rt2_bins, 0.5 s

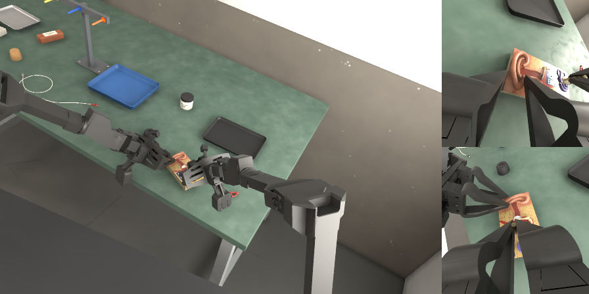R 455 -69 55, 39 63 -67, 85 -53 -1, 3. L 478 5 25, 56 -49 -66, -49 -85 21, 25. Camera -193 -275 849, 69 14 -71, 35 -92 16

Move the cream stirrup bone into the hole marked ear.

0 133 129 126 126 127 130 255 128 128 128 128 128 128 196
